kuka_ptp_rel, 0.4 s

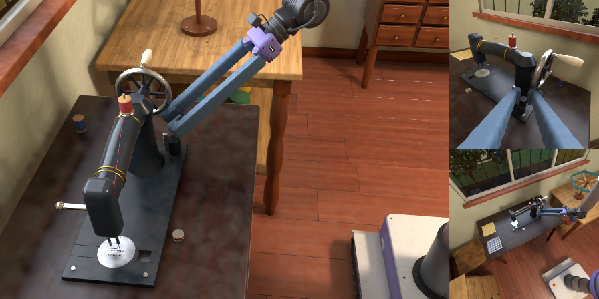R joints 105 73 110 137 57 -3, 38 -853 115, 39 -72 -58, -88 -48 0, 22. Torso joints 422. Camera 881 -644 815, -73 -8 -68, -10 99 0

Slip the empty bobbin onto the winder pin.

PTP_REL {A1 -0.22, A2 0.82, A3 -0.73, A4 0.25, A5 0.08, A6 -0.07}
GRIP(12.7)
